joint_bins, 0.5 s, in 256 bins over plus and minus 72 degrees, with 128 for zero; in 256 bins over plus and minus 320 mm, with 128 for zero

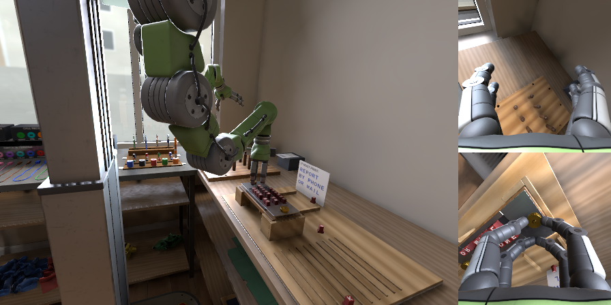R joints -35 3 25 84 122 145 102, 423 41 102, 0 0 -100, 58 82 0, 18, tips 18 -17 146, 18 17 146, -18 6 142, -18 -5 142. L joints 42 6 28 107 145 109 -106, 499 572 352, 59 52 -62, 78 -57 26, 126, tips 18 74 147, 18 -74 147, -18 -74 147, -18 74 147. Torso joints 769. Base. Camera 26 -619 425, 36 89 -27, 93 -36 5

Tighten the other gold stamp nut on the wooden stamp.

128 128 130 125 130 126 110 43 128 120 131 128 139 133 128 133 131 128 122 131 128 128 128 128 128 128 128 255 128 128 128 128 128 128 128 128 128 128 128 128 128 128 128 128
